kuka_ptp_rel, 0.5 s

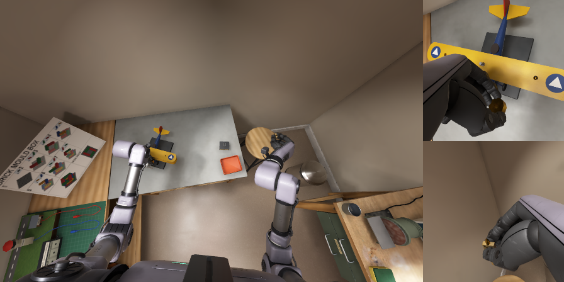R joints -12 3 135 145 62 -88, 483 -262 411, 83 7 -55, 22 -95 20, 1, tips 15 36 124, 21 51 125, 5 53 125, -11 45 120, -28 49 110. L joints -3 18 104 14 -95 44, 370 362 201, -38 -33 -86, -66 -56 50, 18, tips 15 -29 124, 22 -63 125, 5 -61 125, -12 -42 56, -28 -39 51. Torso joints 777. Base. Camera 216 5 984, 36 3 -93, 8 -100 0

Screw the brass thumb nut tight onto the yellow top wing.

R: PTP_REL {A1 0.04, A2 -0.06, A3 -0.03, A4 -0.02, A5 -0.03, A6 -0.03}
R: GRIP(0.0)
L: PTP_REL {A1 9.05, A2 -4.53, A3 -11.37, A4 -14.23, A5 -8.88, A6 30.95}
L: GRIP(3.5)
